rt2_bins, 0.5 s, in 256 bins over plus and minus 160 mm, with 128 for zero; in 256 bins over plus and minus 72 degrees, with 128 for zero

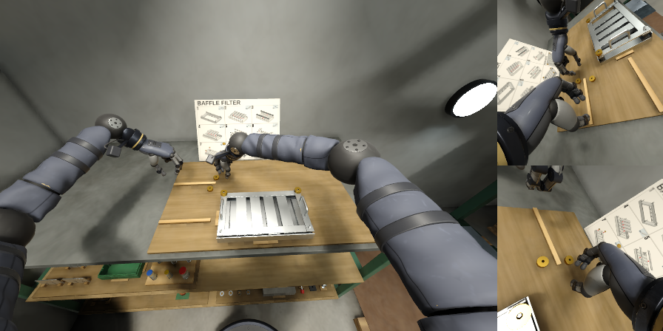R 651 102 913, -1 0 -100, 77 64 0, 30, tips 15 24 124, 24 69 126, 6 69 125, -10 40 66, -22 39 60. L 595 293 974, 0 0 -100, -29 96 0, 30, tips 15 -24 124, 24 -69 125, 7 -70 126, -10 -40 66, -21 -39 59. Base. Camera 135 0 1399, 76 0 -65, -1 -100 0

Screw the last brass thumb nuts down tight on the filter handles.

0 138 156 120 128 129 118 175 128 128 128 128 128 128 128 128 128 128 128 128 128 128 128 128 128 128 128 128 128 176 128 128 128 128 128 128 128 128 128 128 128 128 128 128 128 128 128 128
